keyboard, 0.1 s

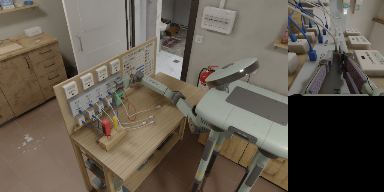R -230 871 1224, -80 0 -59, 1 -100 -1, 13. Base. Camera 1919, 1 62 79, 100 -1 0

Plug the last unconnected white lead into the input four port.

> a1 w1 x13
